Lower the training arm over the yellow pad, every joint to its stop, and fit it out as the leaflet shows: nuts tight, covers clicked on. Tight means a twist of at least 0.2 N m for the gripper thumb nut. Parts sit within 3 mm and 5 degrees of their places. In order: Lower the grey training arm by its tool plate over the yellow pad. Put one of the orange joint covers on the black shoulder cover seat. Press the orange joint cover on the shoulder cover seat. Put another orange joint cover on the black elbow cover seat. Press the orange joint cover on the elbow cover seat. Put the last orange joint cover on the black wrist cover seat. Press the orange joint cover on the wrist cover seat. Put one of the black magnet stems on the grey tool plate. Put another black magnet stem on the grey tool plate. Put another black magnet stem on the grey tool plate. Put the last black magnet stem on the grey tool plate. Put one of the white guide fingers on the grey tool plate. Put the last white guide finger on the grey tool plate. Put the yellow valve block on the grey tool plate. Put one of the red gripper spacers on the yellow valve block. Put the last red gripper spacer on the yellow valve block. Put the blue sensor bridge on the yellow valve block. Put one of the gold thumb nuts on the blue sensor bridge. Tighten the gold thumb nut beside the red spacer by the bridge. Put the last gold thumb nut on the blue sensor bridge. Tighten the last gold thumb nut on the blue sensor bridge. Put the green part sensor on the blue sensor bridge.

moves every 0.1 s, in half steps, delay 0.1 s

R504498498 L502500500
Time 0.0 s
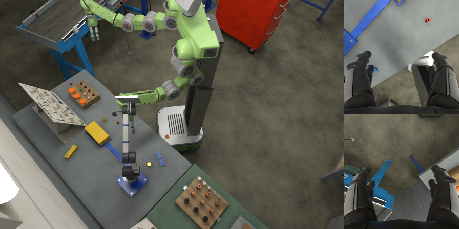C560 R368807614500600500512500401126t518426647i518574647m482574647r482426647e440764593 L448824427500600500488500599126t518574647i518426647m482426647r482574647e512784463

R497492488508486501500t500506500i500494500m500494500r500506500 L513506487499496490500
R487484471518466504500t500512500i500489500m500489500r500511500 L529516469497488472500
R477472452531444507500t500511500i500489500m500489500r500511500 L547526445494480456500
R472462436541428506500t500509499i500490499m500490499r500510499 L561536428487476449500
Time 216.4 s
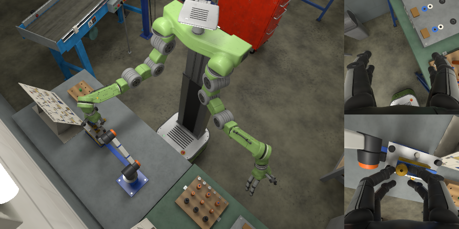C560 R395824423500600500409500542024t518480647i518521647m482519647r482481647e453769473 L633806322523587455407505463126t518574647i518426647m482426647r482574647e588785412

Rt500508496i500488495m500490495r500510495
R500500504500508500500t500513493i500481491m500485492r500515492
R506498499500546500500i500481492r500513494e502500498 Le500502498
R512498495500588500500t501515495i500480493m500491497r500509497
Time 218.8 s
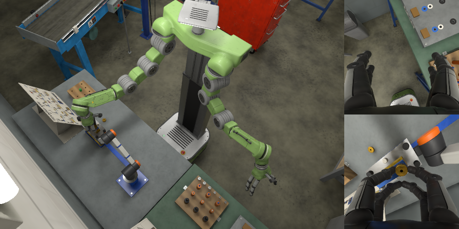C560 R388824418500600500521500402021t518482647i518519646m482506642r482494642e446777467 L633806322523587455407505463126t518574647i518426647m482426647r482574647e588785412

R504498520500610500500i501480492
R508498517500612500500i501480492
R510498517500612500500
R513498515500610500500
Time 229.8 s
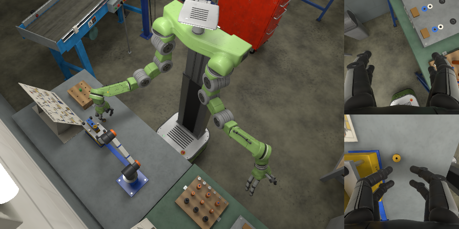C560 R399850453501600500562499579036t518474647i518526647m482526646r482474646e465793493 L633806322523587455407505463126t518574647i518426647m482426647r482574647e588784412

R494538505498448502500
R500524504498474502500
R500514502
R500506502500500500500
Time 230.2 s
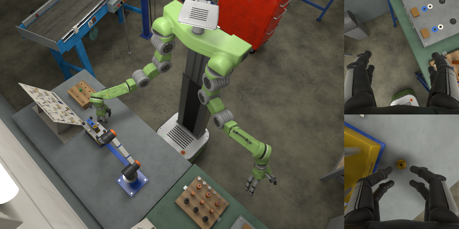C560 R397859454500600500524500597036t518474647i518526647m482526646r482474646e464795493 L633806322523587455407505463126t518574647i518426647m482426647r482574647e588784412

hold
hold
hold
R500508500
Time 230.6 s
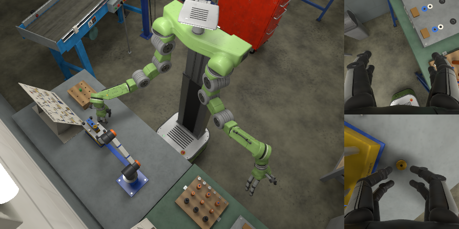C560 R397860454500600500524500597036t518474647i518526647m482526646r482474646e463795493 L633806322523587455407505463126t518574647i518426647m482426647r482574647e588784412

R500518500
R500524502
R500524502
R500518502
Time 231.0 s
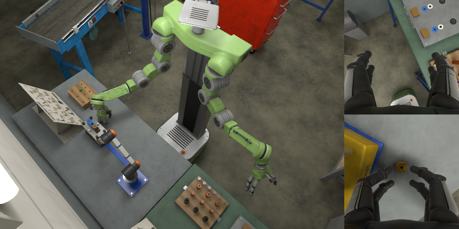C560 R397864453500600500524500597036t518474647i518526647m482526646r482474646e463796493 L633806322523587455407505463126t518574647i518426647m482426647r482574647e588784412

R500512502
R500506504
hold
hold
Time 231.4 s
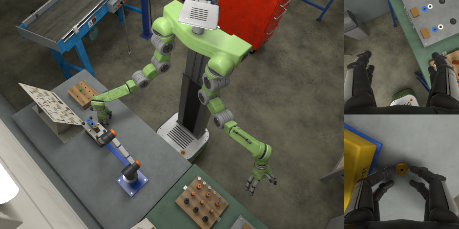C560 R397866453500600500524500597036t518474647i518526647m482526646r482474646e463797493 L633806322523587455407505463126t518574647i518426647m482426647r482574647e588784412

hold
R500500502498498500500t500506500i500494500m500495500r500505500
R500502502t500512500i500489500m500489500r500511500
Rt500512500i500488500m500489500r500511500
R502500502t500506500i500494500m500494500r500506500
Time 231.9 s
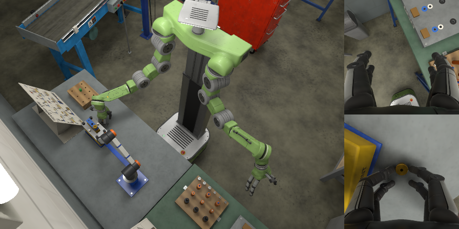C560 R397867453500600499523501597026t518480647i518521647m482522646r482478646e463797493 L633806322523587455407505463126t518574647i518426647m482426647r482574647e588784412

Rt500499499i500500499m500495500r500505500
Rt500507498i500491497m500496499r500504499
R500502502500500500500t500513495i500482493m500488495r500512495
Rt500519493i500475490m500481491r500519491
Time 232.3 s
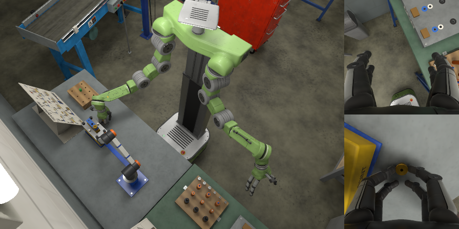C560 R397867453500600499523501597023t518481647i518520647m482514646r482486646e463797493 L633806322523587455407505463126t518574647i518426647m482426647r482574647e588784412

Rt500519492i500473488m500483491r500517491
Rm500488494r500512494
hold
R500498504i500474489
R500492502
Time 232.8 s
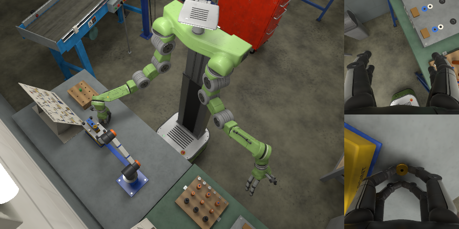C560 R397867453500600499523501597020t518483647i518519647m482506642r482494642e463797493 L633806322523587455407505463126t518574647i518426647m482426647r482574647e588784412

R500480502500498500500
R498454500500486500500
R498430498500470500500
R493404493500456500500
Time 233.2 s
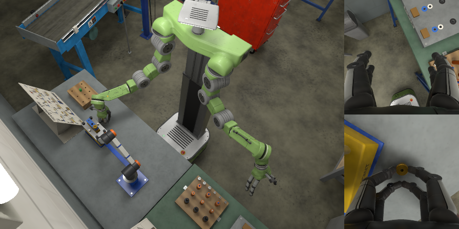C560 R397862453500600500519500598020t518483647i518519647m482506642r482494642e464796493 L633806322523587455407505463126t518574647i518426647m482426647r482574647e588784412

R489388487500448500500
R482380478500444500500
R475384468502442500500
R468388459502442500500
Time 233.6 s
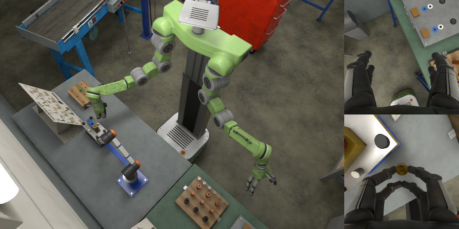C560 R395840450499600499483501598020t518483647i518519647m482506642r482494642e461786491 L633806322523587455407505463126t518574647i518426647m482426647r482574647e588784412

R463394453500444498500
R463410451500448498500
R466428455500456500500
R473464466500468502500
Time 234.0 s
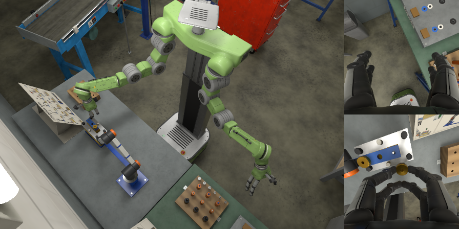C560 R387818440500600500444500583020t518483647i518519647m482506642r482494642e451768482 L633806322523587455407505463126t518574647i518426647m482426647r482574647e588784412

R482498478498478502500
R493524491498484500500
R498534500498490500500
R500528502
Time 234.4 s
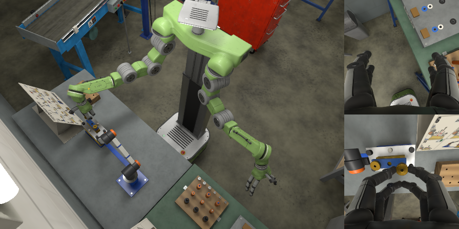C560 R383816434500600500429500571020t518483647i518519647m482506642r482494642e446763478 L633806322523587455407505463126t518574647i518426647m482426647r482574647e588784412

R500516504
R500504502
hold
hold
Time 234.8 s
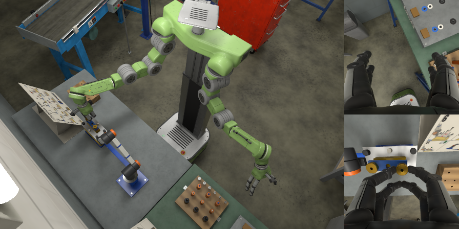C560 R383820434500600500428500569020t518483647i518519647m482506642r482494642e446765478 L633806322523587455407505463126t518574647i518426647m482426647r482574647e588784412

hold
R500502504498500502500
R503504506496500504500
R503508506
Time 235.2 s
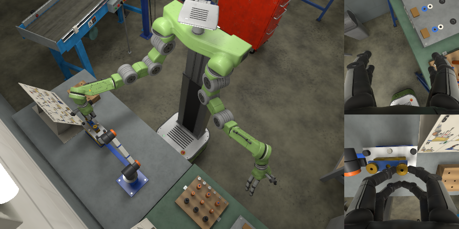C560 R383821434499600499428500569020t518483647i518519647m482506642r482494642e447766478 L633806322523587455407505463126t518574647i518426647m482426647r482574647e588784412

R500508504
R500508502
R500506502
R502506502
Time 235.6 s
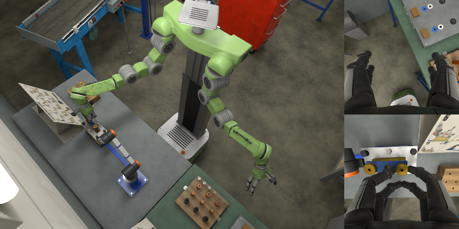C560 R383822434498600498428500569020t518483647i518519647m482506642r482494642e448768479 L633806322523587455407505463126t518574647i518426647m482426647r482574647e588784412

hold
hold
R504502498498546498500m500490495r500510495
R507500489498594498500t500517492i500475490
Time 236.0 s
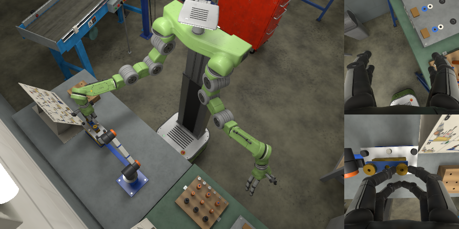C560 R383823434498600498431500572020t518483647i518519647m482506642r482494642e448769479 L633806322523587455407505463126t518574647i518426647m482426647r482574647e588784412

R507500487500614500500
R503500486500616500500t500517493i500476491m500491496r500509496
R499500486500614500500i500477491
R495500486500614500500
